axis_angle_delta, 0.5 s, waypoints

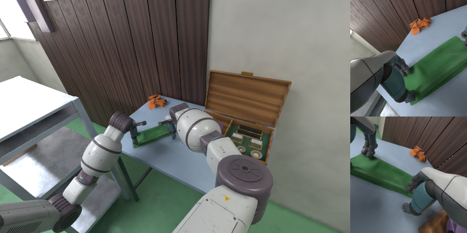R 863 125 876, -2 1 -100, 68 74 0, 43, tips 21 26 153, 30 89 154, 6 89 154. L 731 306 871, 2 0 -100, -67 -74 -1, 58, tips 22 -15 151, 30 -93 154, 6 -95 154. Base. Camera 289 -304 1554, 65 45 -61, 52 -85 -8

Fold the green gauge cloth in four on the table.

right position: 0.0 0.0 0.0; gripper: 4.3; thumb: 0.0 -0.1 0.1; index: 0.0 0.0 0.0; middle: 0.0 0.1 0.0
left position: -0.5 -0.6 -0.3; gripper: 5.9; thumb: 0.0 -0.8 0.1; index: 0.0 0.5 -0.1; middle: 0.0 -0.2 0.0
base: 0.0 0.0 0.0
